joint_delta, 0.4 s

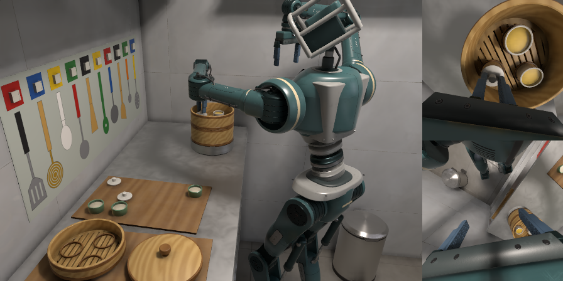R joints 146 30 -95 107 -37 98 -101, 277 -79 451, 0 0 -100, 0 100 0, 110. L joints 91 19 -86 59 -91 95 -43, 590 134 194, -1 1 -100, -99 -11 1, 25. Torso joints 448. Base. Camera -636 999 711, 73 -55 -41, -60 -80 1

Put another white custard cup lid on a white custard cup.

R500499500499500500500500 L534587517584520543500505 B500500500
